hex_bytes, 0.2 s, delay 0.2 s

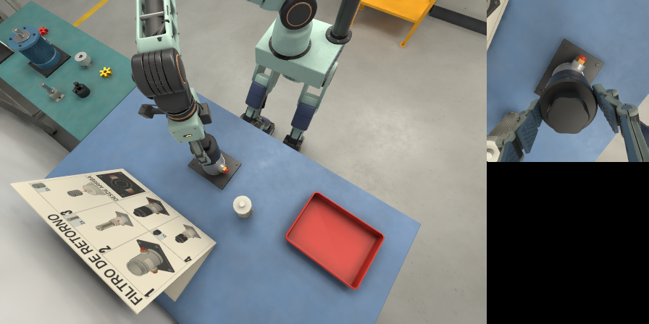R -154 559 260, 0 100 0, -18 0 98, 74. Camera 721, -7 93 35, 100 8 0

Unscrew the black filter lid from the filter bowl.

7FF8008008008007F6641
